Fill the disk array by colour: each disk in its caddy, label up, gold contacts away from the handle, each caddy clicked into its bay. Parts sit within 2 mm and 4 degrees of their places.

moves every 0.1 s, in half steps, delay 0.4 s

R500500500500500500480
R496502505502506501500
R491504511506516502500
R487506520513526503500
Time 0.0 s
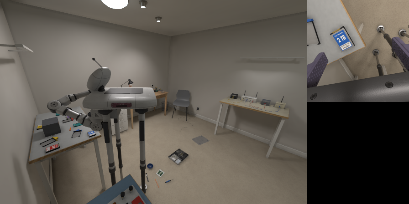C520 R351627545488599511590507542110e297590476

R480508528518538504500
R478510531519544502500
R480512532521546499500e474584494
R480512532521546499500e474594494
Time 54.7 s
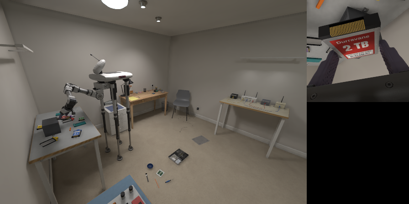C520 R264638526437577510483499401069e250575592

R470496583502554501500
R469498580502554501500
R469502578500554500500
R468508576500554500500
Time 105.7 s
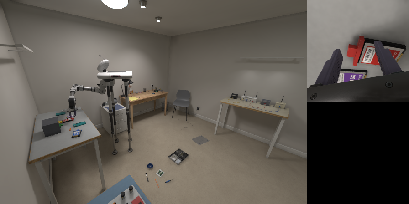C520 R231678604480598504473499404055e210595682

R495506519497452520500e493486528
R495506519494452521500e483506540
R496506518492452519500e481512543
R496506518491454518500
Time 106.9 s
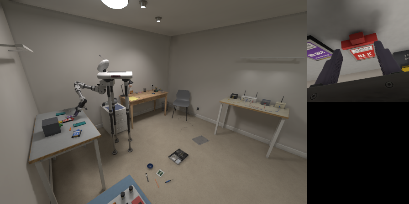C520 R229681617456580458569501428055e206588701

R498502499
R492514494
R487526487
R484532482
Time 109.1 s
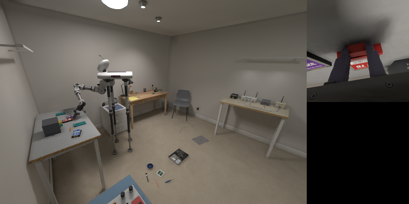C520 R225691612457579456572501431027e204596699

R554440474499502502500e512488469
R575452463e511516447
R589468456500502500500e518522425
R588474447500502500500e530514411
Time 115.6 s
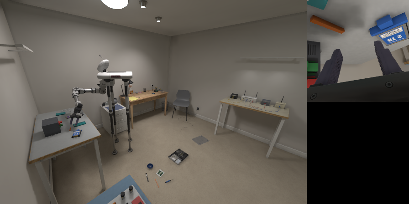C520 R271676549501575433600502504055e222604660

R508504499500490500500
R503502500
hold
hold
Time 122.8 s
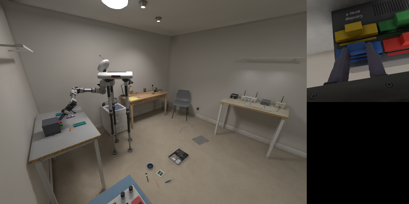C520 R223666560447571454567502426027e217602667

R497496498
R489496491
R481496485
R475496480
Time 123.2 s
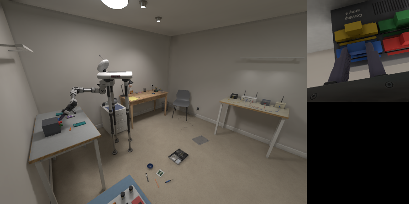C520 R223666560446570452567502426027e217602668

R475496480
R478496483
R491496493
R502496504
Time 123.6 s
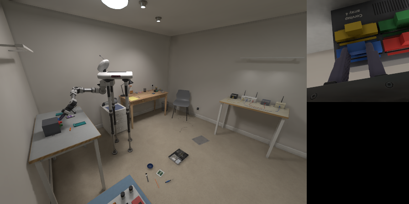C520 R223666560447571453567502426027e217602667

R505496507
hold
hold
R495496496
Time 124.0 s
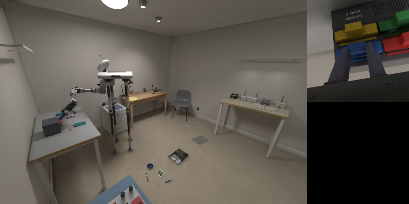C520 R223666560447571454567502426027e217602667

R486496489
R478496483
R470496476
R470496476
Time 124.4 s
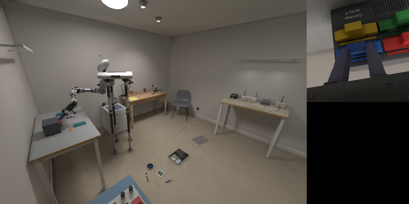C520 R223666560446570452567502426027e217602668

R473496479
R489496491
R502496504e495504506
R505496507
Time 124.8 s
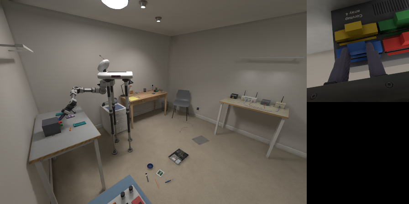C520 R223666560447571454568502426027e217602667

hold
hold
R495498496
R487498490
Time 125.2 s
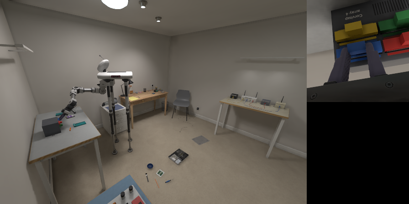C520 R223666560447570453568502426027e217602668

R478496483
R472496478
R470496476
R473496479
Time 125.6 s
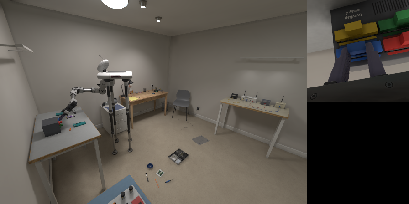C520 R223665560446570452567502426027e217603668

R489496491
R503498505
R505498507
R505498507
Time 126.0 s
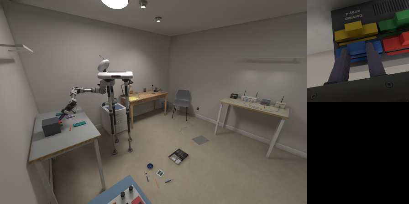C520 R223665560448572454568502426027e217603667

hold
hold
R497498498
R487498490
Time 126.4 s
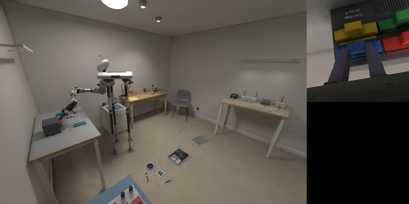C520 R223665560446570452567502426027e216603668

R478498483
R472498478
R470498476
R473498479
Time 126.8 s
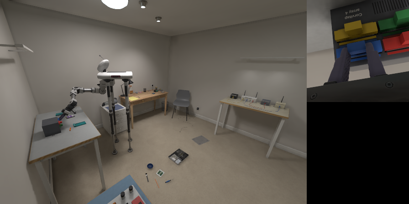C520 R223665560446570452567502426027e217603668

R489498491
R503498505
R507498508
hold
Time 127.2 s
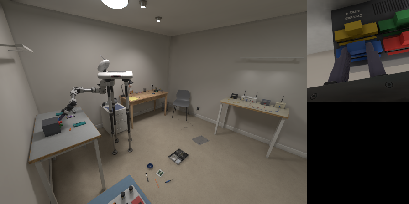C520 R223665560447571454568502426027e217603667

hold
R505500504501502498540
R503500502501502498540
R503500502501500498540
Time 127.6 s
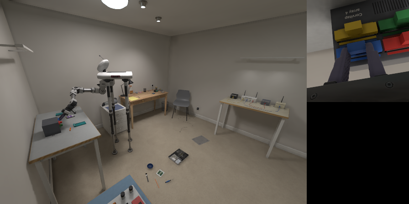C520 R223665560446569452568502426027e216602668

R503500502501500498540
R502500501501502498533
R503500502
R516496515500500500500
R530490529
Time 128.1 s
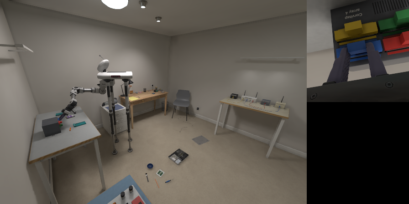C520 R223665560446570452568502426037e217602668

R546472542
R555454546
R547442540
R535440530
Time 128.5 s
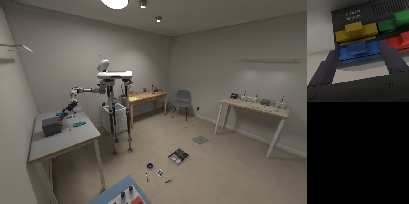C520 R225665562446570453567502426070e217602668

R522452520
R514470511
R506486505e499500502
hold
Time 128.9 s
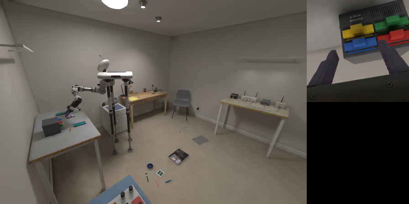C520 R235656571446570453567502426070e216595671

hold
R500500500
hold
hold
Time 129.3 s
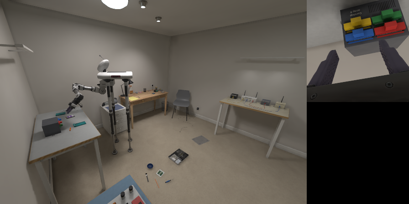C520 R239649574446570453567502426070e216591673

hold
hold
hold
hold
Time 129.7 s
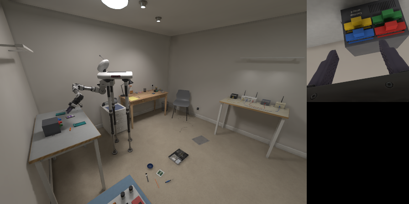C520 R239649574446570453567502426070e216591673

hold
hold
hold
hold
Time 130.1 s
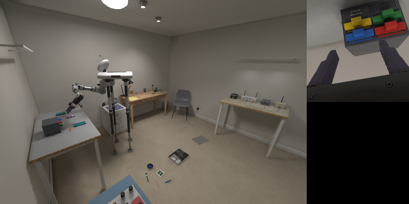C520 R239649574446570453567502426070e216591673

done
